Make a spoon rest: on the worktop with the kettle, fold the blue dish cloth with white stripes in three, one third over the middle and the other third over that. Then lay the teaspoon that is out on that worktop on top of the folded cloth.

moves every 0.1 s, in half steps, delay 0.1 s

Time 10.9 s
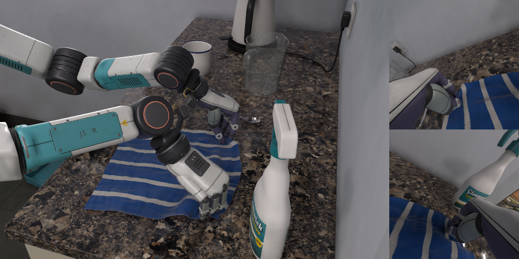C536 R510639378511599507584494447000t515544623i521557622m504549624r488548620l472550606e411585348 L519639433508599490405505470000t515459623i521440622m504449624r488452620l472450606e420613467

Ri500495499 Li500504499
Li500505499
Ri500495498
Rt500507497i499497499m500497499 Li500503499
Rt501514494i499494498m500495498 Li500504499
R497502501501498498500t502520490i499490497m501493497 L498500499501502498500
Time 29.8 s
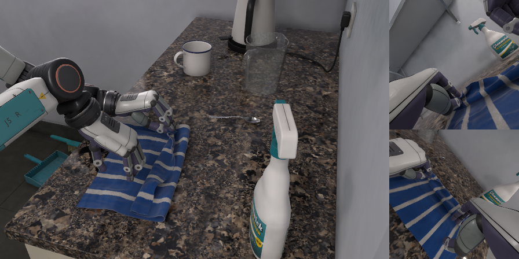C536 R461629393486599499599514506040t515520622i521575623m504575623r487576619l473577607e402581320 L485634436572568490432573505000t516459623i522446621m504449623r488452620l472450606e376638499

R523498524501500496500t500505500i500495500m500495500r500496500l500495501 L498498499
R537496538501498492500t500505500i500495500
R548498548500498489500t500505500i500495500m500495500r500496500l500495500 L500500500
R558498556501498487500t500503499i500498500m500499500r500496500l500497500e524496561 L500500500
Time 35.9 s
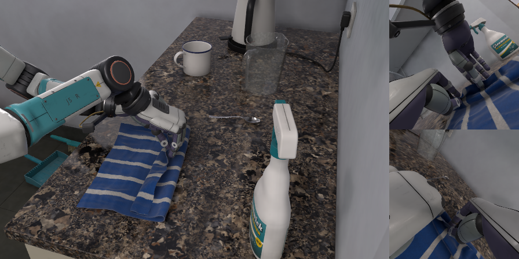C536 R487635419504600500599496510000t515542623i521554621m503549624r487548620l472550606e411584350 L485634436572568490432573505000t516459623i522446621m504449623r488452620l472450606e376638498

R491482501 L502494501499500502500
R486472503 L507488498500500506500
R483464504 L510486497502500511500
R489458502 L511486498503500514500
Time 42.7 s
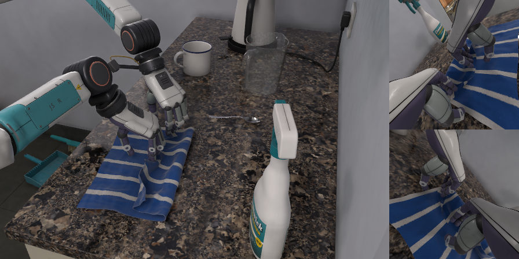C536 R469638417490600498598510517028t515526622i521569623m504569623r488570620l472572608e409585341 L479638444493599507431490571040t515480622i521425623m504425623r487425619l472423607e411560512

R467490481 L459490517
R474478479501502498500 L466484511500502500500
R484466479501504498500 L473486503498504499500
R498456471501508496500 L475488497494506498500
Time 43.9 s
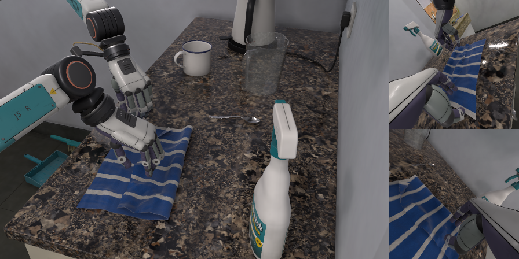C536 R474626392499600500600501501028t515526622i521569623m504569623r488570620l472572608e403579322 L459630446501600499439501579040t515480622i521425623m504425623r487425619l472423607e394564528

R506500490
R501500496 L501500498
hold
R500498500
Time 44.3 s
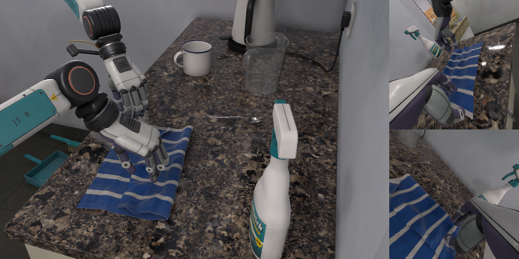C536 R475626390500600500600500500028t515526622i521569623m504569623r488570620l472572608e403579321 L458630446502600498440503580040t515480622i521425623m504425623r487425619l472423607e393564528

L500500500
L500500500
R499498504 L497498501
L497498501
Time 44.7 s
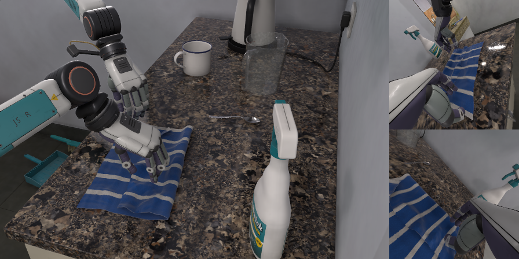C536 R475626390500600500600500500028t515526622i521569623m504569623r488570620l472572608e403579321 L458630445502600498440503580040t515480622i521425623m504425623r487425619l472423607e394564528

hold
L500500500
hold
Rt500499500i500501500m500502500r500502500l500501500 L500500500
R496500499t500495500i500505500m500505500r500505500l500504499 L513498494503496503500
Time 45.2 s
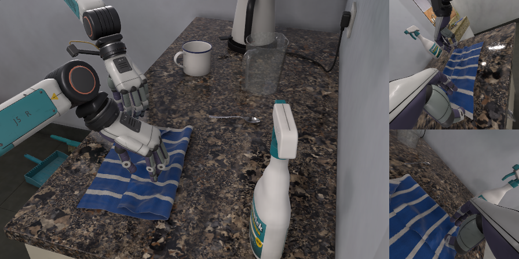C536 R475626390500600500600500500028t515526622i521569623m504569623r488570620l472572608e403579321 L458630445502600498440503580040t515480622i521425623m504425623r487425619l472423607e393564528

R494500498498496499500m500505500 L530498488506492507500
R489502496498492499500 L552498481511488511500e556472455
R482500495501490498500 L567496476515484512500
R481502495503488499500 L582494471518480515500
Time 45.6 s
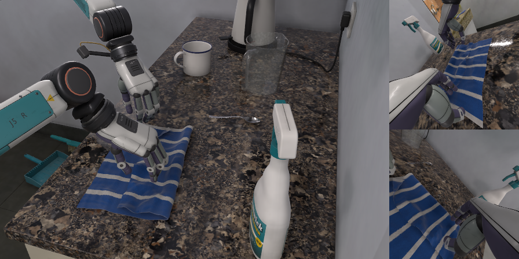C536 R473626390500600500600500504038t515521622i521574623m504574623r488575620l472576607e402579320 L466629443495600504435494576040t515480622i521425623m504425623r487425619l472423607e401561522

R481504495500484500500 L588500471519478518500
R480502497500484500500 L573512476517482513500
R478502496500486500500 L549526484512488509500e542500439
R476500495500484500500 L522532493505494504500e525502462
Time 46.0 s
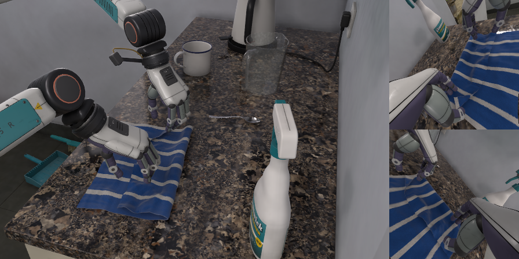C536 R469627389501600500599499516038t515521622i521574623m504575623r488575620l472576607e399580314 L483632437481597515426476563040t515480622i521425623m504425623r487425619l472423607e419557501

R477502493500484500500 L506530500e508510490
R477502493500486500500 L490520505501500498500
R477500493500486500500 L479506511
R477500493500484500500 L472494517
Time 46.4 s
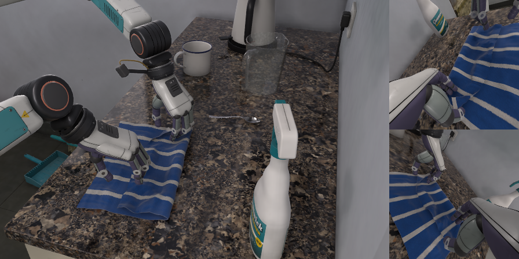C536 R464628387501600500596499527038t515521622i521574623m504575623r488575620l472576607e396581310 L482637438481597516426476563040t515480622i521425623m504425623r487425619l472423607e419558502

R476502495500484500500 L469490518
R478502496501484498500 L467488519498500499500
R479502494503484499500 L465490523497500497500
R479502494502486501500 L465500525498500495500
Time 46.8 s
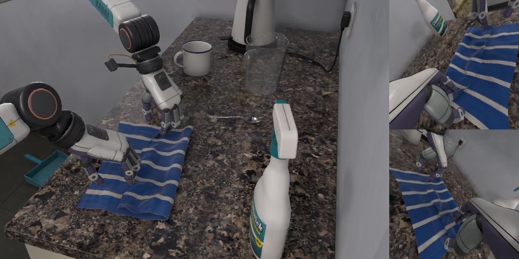C536 R460628386502600501593498538038t515521622i521574623m504575623r488575620l472576607e393581306 L476635442482597515426477563040t515480622i521425623m504425623r487425619l472423607e415558507

R478502496500486500500 L464508522496500494500e469500535
R479504494500486500500 L464510522492500493500
R477504493500484500500 L466506521490500492500
R477508493500484500500 L469502514492504493500
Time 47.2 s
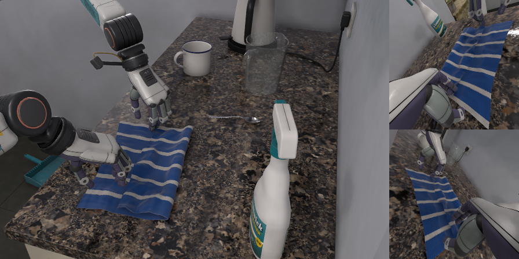C536 R455629385502600501588498547038t515521622i521574623m504575623r488575620l472576607e390581302 L469636447488599510425484564040t515480622i521425623m504425623r487425619l472423607e408558516

R479510494500484500500 L473496503492510493500
R479520494500486500500 L469492497489518489500
R481526495500486500500e486504486 L461490496488524487500
R484528498500490500500 L463496496489520489500
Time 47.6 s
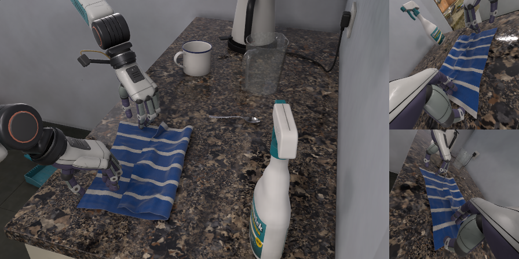C536 R451633384502600501582498557038t515521622i521574623m504575623r488575620l472576607e386582299 L462636447496600504430494572040t515480622i521425623m504425623r487425619l472423607e400561523

R490528498500494500500 L474502496492514493500
R496526499 L484514498493510495500
R499520497 L490522498496508499500
R500512500 L494520500498504499500
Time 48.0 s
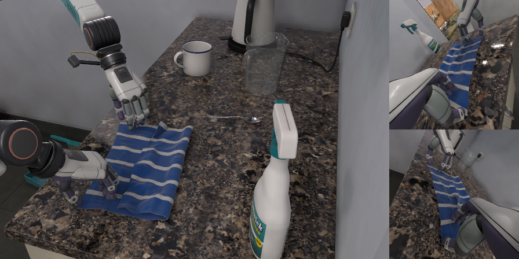C536 R449638383502600502579498561038t515521622i521574623m504575623r488575620l472576607e385585298 L457637446501600498438502579040t515480622i521425623m504425623r487425619l472423607e394565527

R500508500 L498516499e500512500
Le500510500
R497504501
L499506502t501500500
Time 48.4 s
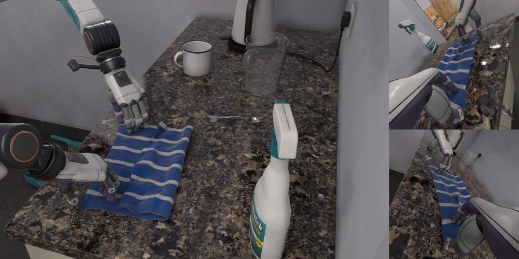C536 R449639383502600501579498561038t514521622i521574623m504575623r488575620l472576607e385586298 L457639446502600498439503579038t514479622i521425623m504425623r487425619l472423607e394566528

R500504500t501499500
R501504498t501501500i500499500m500499500r500498500l500493501 Lt501499500m500501500r500501500l500502500
R502504501t500505500i500496500m500496500r500494500l500490501 L503504497501500503500t501496500i500504500m500505500r500505500l500505500
R506504502499500502500t500504500 L504504495503500503500l500504500
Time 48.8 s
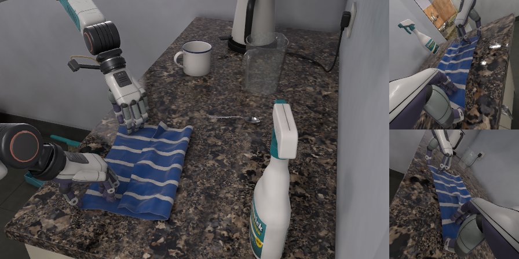C536 R449640383502600501579498561038t515521622i521574623m504574623r488574620l472573608e385586298 L457639446501600498439502579038t514479622i521426623m504426623r487425619l472425607e394566528

R507504505t500504500i500495500m500496500r500494500l501497500 L505504493504500501500i500504500m500505500r500505500l500505500
R504504506t500503500i500495500m500496500r500494500l501499500 Lt500497500i500504500m500505500r500505500l500507500
R504504506t500503500i500495500m500496500r500494500l500496500 L503504497t500497500i500504500m500504500r500505500l500507500
R505504504500500500500t500504500i500495500m500496500r500494500l500497500 L503504497t500497500i500504500m500504500r500505500l500506500
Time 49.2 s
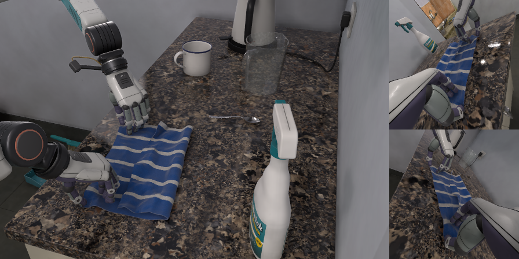C536 R450640384501600501579499561028t515524622i521567623m504568623r488565620l473567608e386586299 L458639445500600500439500579028t515475622i521431623m504433623r487432619l472432608e396566526

R507504505i500495499m500496500r500494500l500500499 L504504495t500496500i500504500m500504500r500505500l500504500
R507504505t500504500i500495499m500496500r500494500l500498500 L504504495i500504500m500504500r500505500l500504500
R507504505t500504500i500496499m500496500r500494500l500494500 L504504495t500496500i500504499m500504500r500505500
R505504504t500504500i500499500m500496500r500494500l500495500 L504504495t500496500i500505499m500504500r500505500l500503500
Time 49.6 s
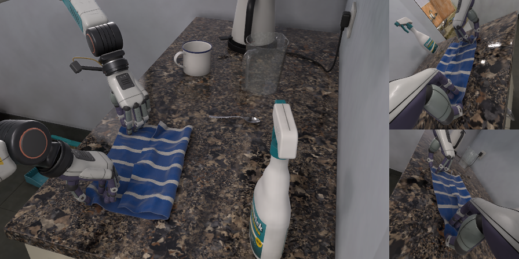C536 R451640385501600501579499561020t515527622i521561622m504563623r488558620l472564608e387586300 L459639444500600500439500579020t515472622i521436623m504438622r487439619l472438608e398566525

R505504504t500504500m500496500r500494500l500494499 L506504496t500496500m500504500r500505500l500503500
R507504505t501504500m500496500r500494500l500493499 L506504496t501496500i500501500m500504500r500505500
R507504505t501505500i500499500m500496500r500495500l500495499 L504504495t501496500m500504500r500505500l501503500
R505504504t500505500m500496500l500498500 L504504495t500496500m500504500r500505500
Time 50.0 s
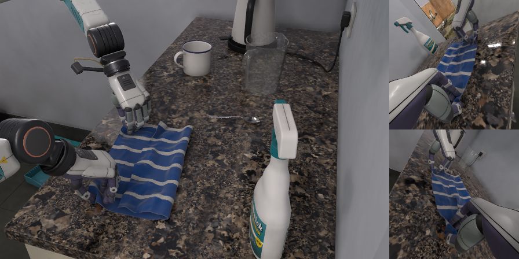C536 R452640386501600501579499561013t515531622i521561622m504558622r488550620l472555607e388586301 L460640443500600500439500579011t515468622i521440622m504443622r487445619l472441608e399565524

R505504504t500505501m500496501l500497499 L504504495t500495500m500504500r500505500l500503500
R507504505t500505500i500498499m500496500l500496499 L504504495i500501500m500504500r500505500l500504499
R506502502t500505500i500496499m500496500 L504500495499498502500t500496500m500504500l500505499
R504498500499502502500t500506500i500499500m500495500 L505498498501496503500t500496501m500504501l500504499
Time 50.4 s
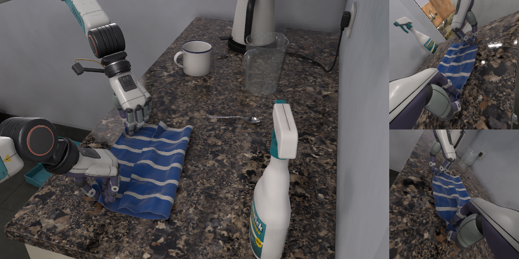C536 R453640387501600501579499561004t515536622i521558622m504552623r488548620l472551606e389586302 L460639442500600500439500579005t515464622i521440622m504448622r487451620l472446607e400565523

R506490500499506504500t500505500i500502500 L507490498502494505500t500495500i500503499m500504500l500500501
R510480502500508504500t500505500m500496500 L507480498502492507500t500494500i500504499l500502500
R513470501500512506500t500507499i500497499 L512472496503490508500t500493499
R515466501499514508500t500507499i500495499 L515466495505486510500t500493499i500498500
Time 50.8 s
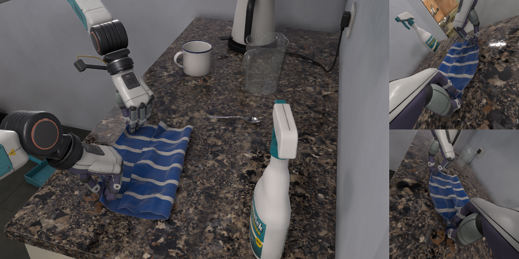C536 R455637387498600501582502557000t515540623i521559622m504550624r488548620l472550606e390585304 L462637442496600501435496576000t515461623i521443622m504450624r487452619l472449606e401564522

R515466499499514508500t500507499i500497499 L515466495504486512500t500494499
R515468501500512506500t500503498i500502500e513476511 L514468497505488510500t500498499
R508478501499508504500t500502498i500499499 L508480497502492505500i500498501
Ri500495499 L503492499
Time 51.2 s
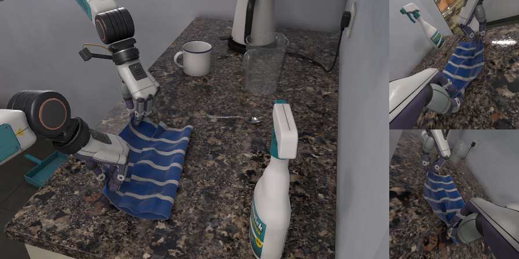C536 R458630387492600500587507549000t516540623i521557622m504550625r488548620l472550606e394579307 L465630440488599503429489569000t516459623i521440622m503450624r487452619l472450606e405560519

Ri500498499
Rt500502499i500503501 Li500502499
Ri500501500 Li500505499
Ri500497499 Li500502500
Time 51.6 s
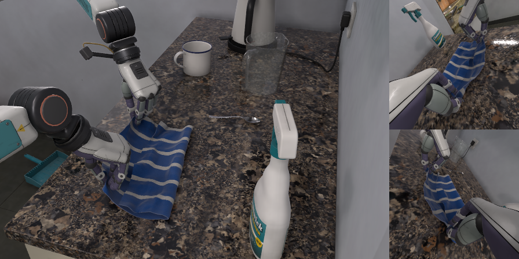C536 R458630387492600500587507548000t516539623i521557622m504550624r488548620l472550606e394579307 L465630440488599503428489569000t516460623i521440622m503450624r487452619l472450606e405560519

Li500499500
R496500499i500503501 L498498499i500501500
R498500499 L497498501i500505499
hold
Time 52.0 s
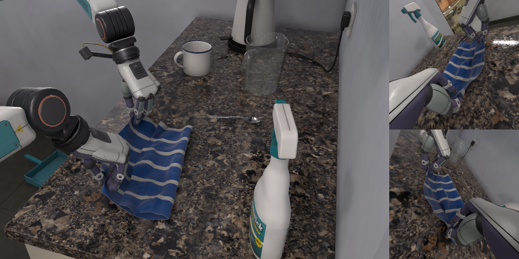C536 R458630387492600500587507548000t516539623i522558622m504550624r488548620l472550606e393579306 L465630440488599503428489569000t516460623i521443622m503450624r487452619l472450606e405560519

Ri500497499 Li500505499
Ri500495499 L500500500i500505498
Ri500497499 Li500505498
Ri499502500 Li499504499
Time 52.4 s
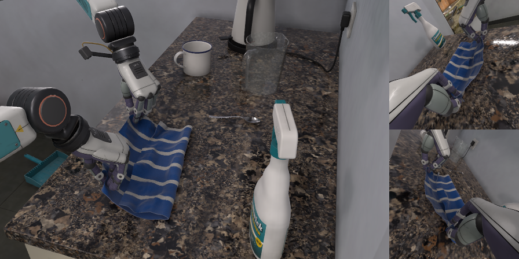C536 R458630387492600500587507548000t516539623i522556621m504550624r488548620l472550606e393579307 L465630441488599503428489569000t516460623i522445621m504451623r487452619l472450606e405560519

Ri500499500 Li499495501
Ri500495499 Li499496501
Ri500495499 Li499500500
Ri500495498 Li500503499
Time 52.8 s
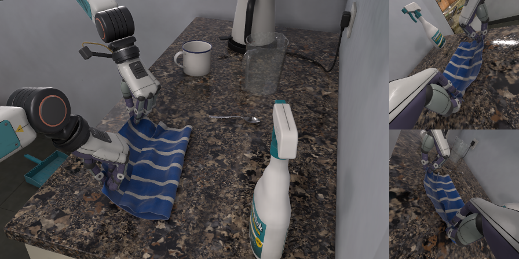C536 R458630387492600500587507548000t516539623i522554621m504550624r488548620l472550606e393579306 L465630441488599503428489569000t516460623i521442622m504451623r487452619l472450606e405560519

Rt499502499i500495498
Ri500496499
Ri499499500 Li500497501
Ri499505502
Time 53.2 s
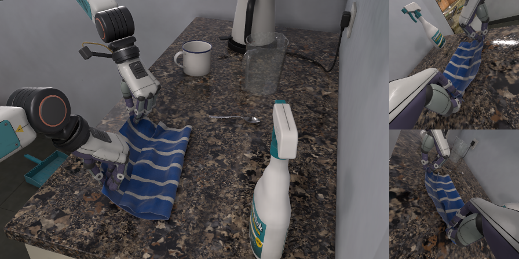C536 R458630387492600500587507548000t515538623i522552620m504549624r488548620l472550606e393579306 L465630441488599503428489569000t516460623i521443621m504451623r487452619l472450606e405560519

Ri499502500
Ri500497499 Li500502499
Ri500498500 Li500504499
Ri500505502 Li500501500
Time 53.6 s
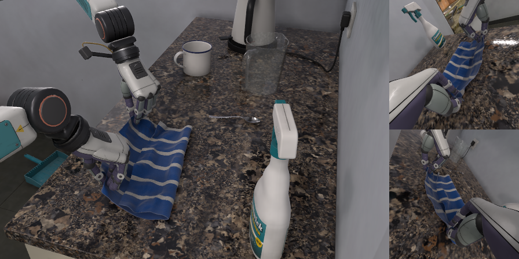C536 R458630387492600500587507549000t515538623i521553621m504549624r488548620l472550606e393579307 L464630441488599503428489569000t516460623i521442622m504451623r487452619l472450606e404560519

R500500500i500503501 L501500498i500498501
R501500498i500499500 L501500496i500499500
Ri500496499 Li500503499
Ri500496499 Li500503499
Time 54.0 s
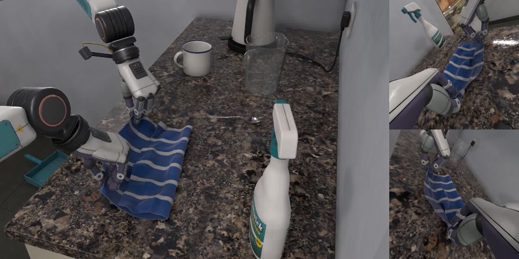C536 R458630387492600500587507548000t515538622i521555621m504549624r488548620l472550606e393579307 L465630440488599503429489569000t516460623i521442622m504451623r487452619l472450606e405560519

Ri500496499 Li500498500
Ri500496499 Li500497501
Ri500495499
Rt500507497i500498499m500497498
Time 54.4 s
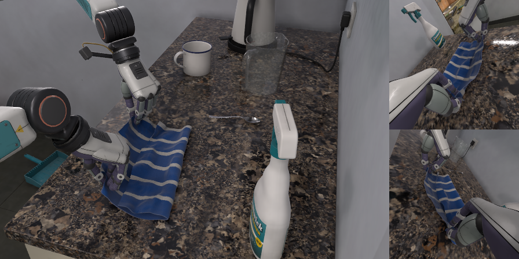C536 R458630387492600500587507548000t515538623i521552620m504549624r488548620l472550606e393579306 L465630440488599503429489569000t516460623i521440622m504451623r487452619l472450606e405560519

Rt501514495i499495498m500495497 Li500501500
R500496500499502502500t502521491i499491496m501493496 L499496502501498503500i500504499
R509488499500506504500 L508488501503494508500i500505499
R522478500499512508500 L520478497506488511500
R534470496497518514500 L534472496509482516500i500503499
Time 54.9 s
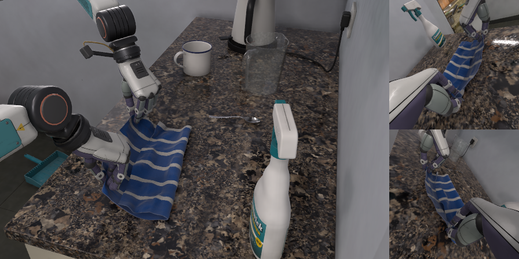C536 R459629387490600500588508546000t516540622i522552620m505549624r488548620l472550606e394579307 L465629441485599504428486568000t516460623i521443622m504451623r487452619l472450606e406559518

R543468495496522516500 L543470495511480521500i500504499
R552476494496522516500 L552476492510478523500
R559486492496522516500 L562486489510478523500i500503499e552482426
R567504492496524516500 L576504491510478523500i500505499
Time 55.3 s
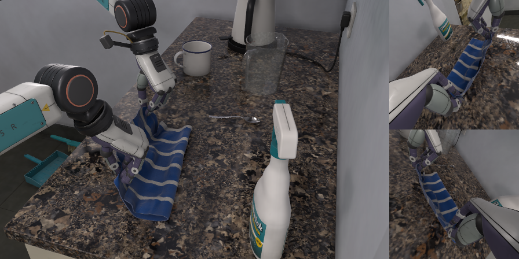C536 R467623385479598500593520532000t516540622i522552620m505549624r488548620l472550606e400574315 L474623439470595508422471555000t516460623i522444621m504451623r487452619l472450606e414555508

R574518492497522514500e535496571 L583518491511478521500
R569532492497522514500 L576534491511476521500
R559540491497522514500 L565542493512478520500i499506498
R541542492498520512500 L545542496511482517500t500492497i499504499m501503499
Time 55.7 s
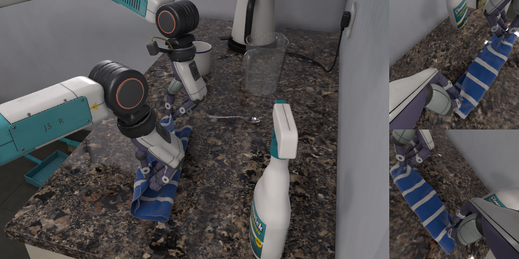C536 R483627384466594503593533514000t516540622i522552620m505549624r488548620l472550606e409575335 L492627437450586508421451536000t516461623i522446621m504451623r487452619l472450606e429561481

R527534496497514507500 L529534498506486511500t501485494i499508498m501505498
R510518497499506504500 L510516502t502478490i498511496m501506497
R503504499
R502498501
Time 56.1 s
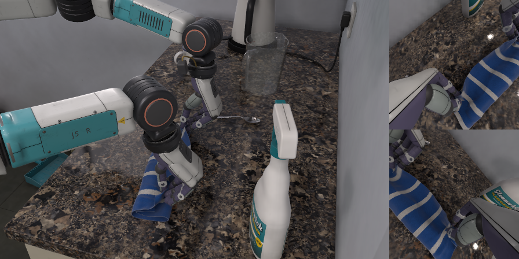C536 R488633383461592505592539506000t516540622i522552620m505549624r488548620l472550606e410577342 L496633436443582507423443528000t516460623i522446621m504451624r487452619l472450606e431566472

hold
R499498502
hold
L500498500
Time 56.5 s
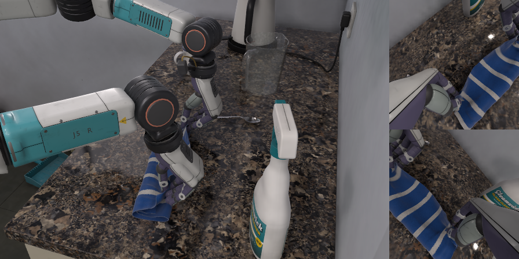C536 R488633383461592505592538506000t516540622i522552620m505549624r488548620l472550606e410577342 L497633436443582507422444528000t515460623i520446621m504451623r487452619l472450606e431566472

hold
R499498497
hold
hold
